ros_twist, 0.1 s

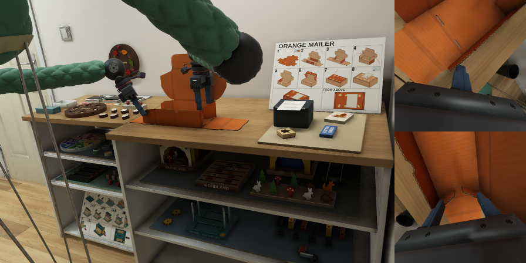R 797 -147 78, 3 0 -100, 100 7 3, 77. L 697 91 56, 11 -45 -88, -75 -63 22, 0. Base. Camera -277 -783 400, 80 51 -33, 51 -86 -9

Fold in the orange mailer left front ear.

right_twist: {linear: {x: 0.001, y: -0.006, z: -0.002}, angular: {x: 0.00, y: 0.00, z: 0.00}}
right_gripper: {position: 0.077}
left_twist: {linear: {x: 0.110, y: -0.020, z: -0.007}, angular: {x: 0.08, y: 0.29, z: 0.61}}
left_gripper: {position: 0.000}
cmd_vel: {linear: {x: 0.000, y: 0.000}, angular: {z: 0.00}}
